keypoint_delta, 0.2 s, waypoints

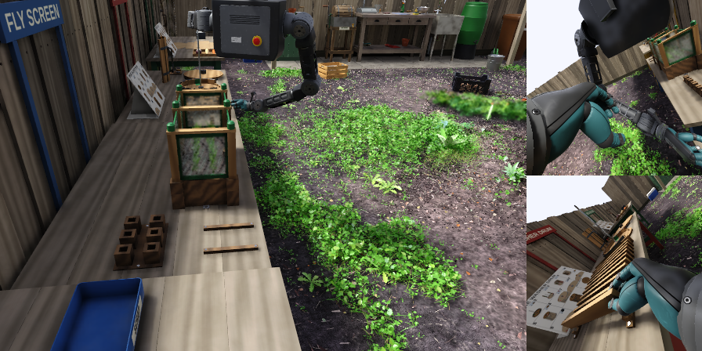R -203 708 2256, -99 14 -9, -7 10 99, 5, tips 12 37 124, 23 56 125, 5 58 125, -10 43 56. L -27 444 2353, 6 94 -33, -44 32 84, 41, tips 15 -19 124, 24 -74 125, 6 -75 125, -10 -41 66. Base. Camera 1481, 1 47 88, 100 -2 0

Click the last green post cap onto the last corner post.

R500502500500500505500500495t511545472i495475487m500479488r500500500 L500500500498501504502499496t500500500i500499500m500500500r500500500 B500500500
